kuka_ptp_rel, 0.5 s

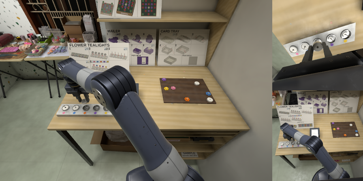R joints -41 53 47 0 80 48, 511 395 93, 1 0 -100, -11 -99 0, 34. Torso joints 424. Base. Head -6 45. Camera 22 146 632, 70 -7 -71, -10 -99 0

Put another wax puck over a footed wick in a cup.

PTP_REL {A1 -0.70, A2 0.43, A3 2.56, A4 -0.01, A5 -2.99, A6 0.72}
GRIP(32.0)
